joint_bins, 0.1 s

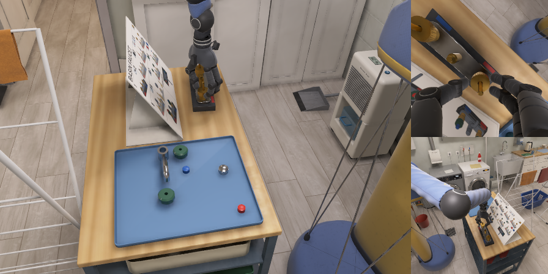R joints 89 76 -118 115 -63 -13 10, 532 -530 79, 0 0 -100, -45 89 0, 44, tips 0 -34 177, 15 33 178, -15 33 178. Torso joints 911. Camera 881 475 837, -25 -68 -69, -94 34 0

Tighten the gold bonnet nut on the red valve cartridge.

128 128 129 128 128 128 91 74 128 128 128 128 128 128 128 128 128 128
